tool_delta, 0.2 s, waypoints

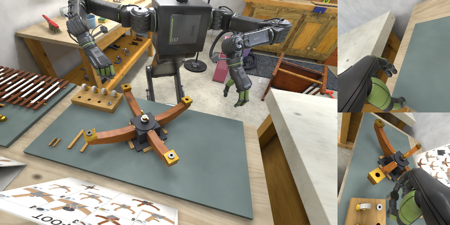R -255 437 631, 0 100 1, 78 0 -63, 8, tips 17 32 107, 18 63 108, 6 45 63, -10 42 56, -22 42 51. L 311 442 529, 0 100 0, -51 0 86, 56, tips 15 -12 125, 24 -82 125, 7 -83 125, -10 -40 66, -21 -39 59. Base. Camera 1385, 5 72 69, 100 -7 0

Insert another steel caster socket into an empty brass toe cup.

R526533500499500481492t505530478i507470477m500499501r500500500l501499500 L500500500500500500501t500500500i500499500m500500500r500500500l500500499 B500500500
